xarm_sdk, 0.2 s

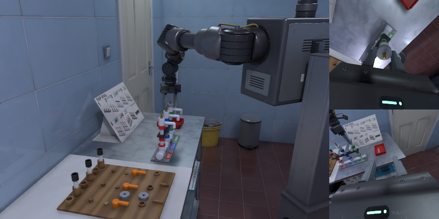R 604 -215 293, 66 67 -35, 71 -70 0, 48. L 653 241 222, 0 -1 -100, -20 -98 1, 40. Camera -646 788 682, 88 -35 -33, -37 -93 -1
right.set_servo_cartesian([604.4, -214.8, 293.4, 179.5, -69.8, 45.9])
right.set_gripper_position(369)
left.set_servo_cartesian([652.8, 240.9, 222.0, 179.6, 0.0, -11.7])
left.set_gripper_position(307)

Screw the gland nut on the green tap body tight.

right.set_servo_cartesian([604.6, -214.7, 293.9, 179.5, -69.8, 45.9])
left.set_servo_cartesian([654.2, 241.5, 222.8, 180.1, 0.2, -43.7])
left.set_gripper_position(232)
